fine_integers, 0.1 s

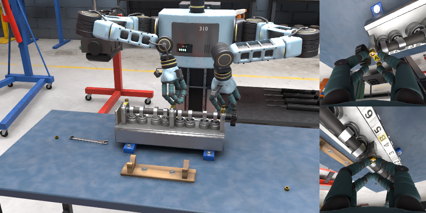R 333 -41 988, 16 24 -96, -82 57 0, 8, tips 18 -11 130, 19 13 131, -19 6 128, -19 -7 128. L 354 144 990, -27 11 -96, -39 -92 0, 20, tips 19 18 131, 19 -18 131, -19 -17 131, -19 18 131. Base. Camera 1542 127 1516, -89 -17 -41, -19 98 -1
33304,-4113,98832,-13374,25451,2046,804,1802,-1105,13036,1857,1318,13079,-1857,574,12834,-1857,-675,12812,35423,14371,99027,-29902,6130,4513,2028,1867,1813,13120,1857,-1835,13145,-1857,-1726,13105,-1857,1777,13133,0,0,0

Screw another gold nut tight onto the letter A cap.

33894,-4929,98887,-4679,28044,715,0,1835,-319,12712,1857,27,12561,-1857,92,12618,-1857,-173,12602,35314,13315,99074,-31226,-4058,4722,2040,1867,1819,13116,1857,-1766,13132,-1857,-1863,13096,-1857,1848,13139,-9,9,5
